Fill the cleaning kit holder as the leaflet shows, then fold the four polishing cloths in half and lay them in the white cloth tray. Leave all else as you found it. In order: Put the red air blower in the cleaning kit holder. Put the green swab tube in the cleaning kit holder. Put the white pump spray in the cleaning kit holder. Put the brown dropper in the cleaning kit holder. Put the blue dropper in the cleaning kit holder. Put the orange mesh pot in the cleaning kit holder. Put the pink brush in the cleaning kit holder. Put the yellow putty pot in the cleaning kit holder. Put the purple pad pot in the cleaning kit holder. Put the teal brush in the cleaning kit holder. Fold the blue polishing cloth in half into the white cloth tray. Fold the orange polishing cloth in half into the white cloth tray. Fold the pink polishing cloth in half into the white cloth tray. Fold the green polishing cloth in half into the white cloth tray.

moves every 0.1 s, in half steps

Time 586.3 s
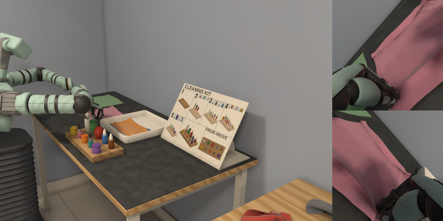C518 R401658691500600500581500558000t511532604i519539604m503541605e402608605 L374659732500600499419499442000t512460604i521462604m503462605e296608764

R498496498 L498494500
R498490498 L498490500
R498486500 L498486498
R498482500 L498482498
R498480500 L498480500
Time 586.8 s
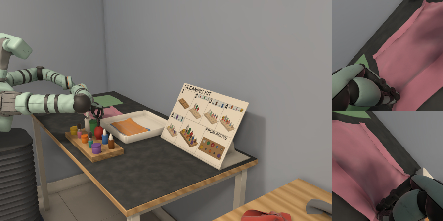C518 R401656691500600500581500558000t511532604i519538604m503541605e402607605 L374656732500600500419499442000t512459604i521462604m503462605e296606764

R498480500 L498478500
R500480500 L498478498
R500480500 L498480498t500504500i497496501m500496500
R498480498 L498480500
R498482498 L498480500
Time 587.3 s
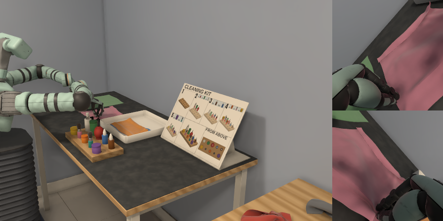C518 R402651691500600500581500558000t511532604i519538604m503541605e402604604 L374651731500600499419499442000t511461604i519460605m503460605e295603764

R498484500 L498484500502500498500m500498501
R498486502 L498488500t501502500i500498501
R498490500 L498490500500500500500t500501500i501498501
hold
Lt500501500m499499500
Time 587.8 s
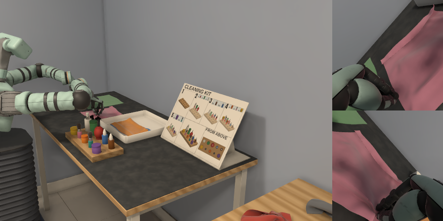C518 R402649691500600500581500558000t511532604i519538604m503541605e402603605 L374649732500600500419500442000t511461603i519458606m503459605e295602764

Lt500502500m499498501
hold
Lt500502500
Lt500501500
Li501500500m500499500
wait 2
Lt500500499
hold
Li500501500
hold
L498498498t500505501i500497501m499496501
L499500496t500516502i501486502m498486502
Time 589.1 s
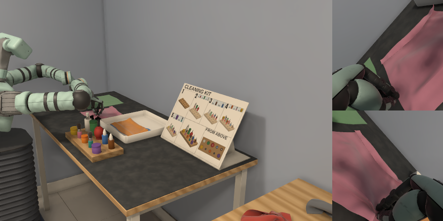C518 R402649691500600500581500558000t511532604i519538604m503541605e402603605 L374649731500600500419500442000t511463602i520457606m502456606e295602764

L499502494t500524502i500477502m499480502
L501504492t500522501i500479501m500484500
L501506492t500513500i499485499m501488499
L501506492i499491498m502494499
L501506492t501501500
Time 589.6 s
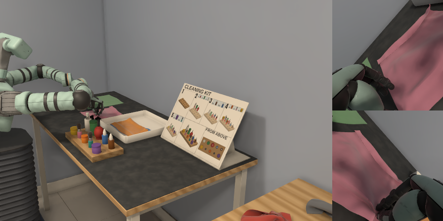C518 R402649691500600500581500558000t511532604i519538604m503541605e402603605 L375651730500600500419500442038t511487604i519436607m502435606e297603763

L499506494i499498498
L499506494
L501506494t501499501i499501499m500500499
L501508496
L498508498
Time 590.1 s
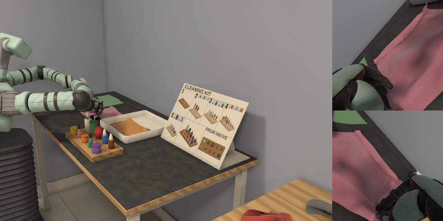C518 R402649691500600500581500558000t511532604i519538604m503541605e402603605 L376654728500600500419500442038t512486605i518436605m503435605e298605762

L498508498
L498508498
L498508498
L498508498
L498506498
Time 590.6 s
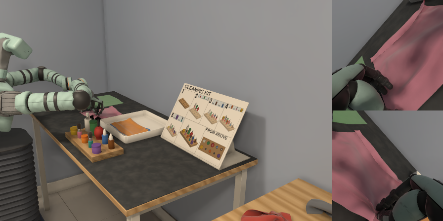C518 R402649691500600500581500558000t511532604i519538604m503541605e402603605 L376657728500600500419500442038t513486605i518436605m503435605e299607762

L498504500
L498500500
hold
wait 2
L498500500
hold
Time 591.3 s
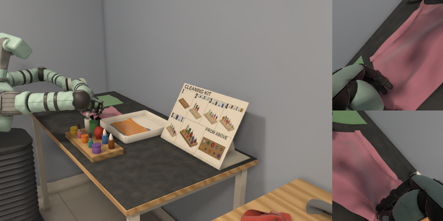C518 R402649691500600500581500558000t511532604i519538604m503541605e402603605 L376658728500600500419500442038t513486605i518436605m503435605e299607762

hold
L498498498
L498500498
hold
L496498499
L496500499
L498500500t500501500
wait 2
Lt500499500i500502500m500501500
